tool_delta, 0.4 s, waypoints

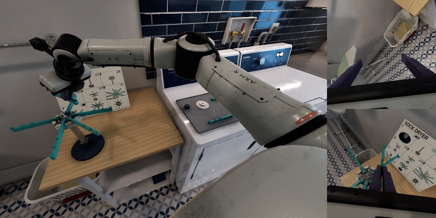R -390 277 388, -62 73 29, 42 0 91, 8. L -622 274 -97, -52 71 47, 75 65 -14, 128. Base. Camera 484, 0 67 74, 100 0 0

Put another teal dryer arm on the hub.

R532455551499501500492 L500500500500500500500 B500500500
